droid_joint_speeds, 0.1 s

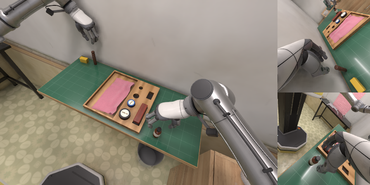R joints 54 87 -48 113 130 -77 -71, 496 -350 106, 1 1 -100, -28 96 1, 63, tips 12 11 134, 26 90 135, 6 90 136, -11 44 71. L joints 72 44 -38 74 96 -83 -53, 766 184 178, 19 0 -98, -1 100 0, 26, tips 15 -29 134, 26 -72 136, 7 -72 135, -11 -44 71. Torso joints 679. Base. Camera 252 -315 574, 59 19 -78, 41 -91 9

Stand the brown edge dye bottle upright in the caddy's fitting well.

[-0.01, 0.01, 0.00, 0.01, 0.00, 0.01, -0.01, 0.39, 0.000, 0.000, 0.000, 0.000, 0.000, 0.000, 0.000, 0.000, 0.000, 0.000, 0.000, 0.000, 0.00, 0.01, 0.00, 0.02, 0.00, 0.00, 0.01, 0.75, 0.000, 0.000, 0.000, 0.000, 0.000, 0.000, 0.000, 0.000, 0.000, 0.000, 0.000, 0.000, 0.000, 0.000, 0.000, 0.00]
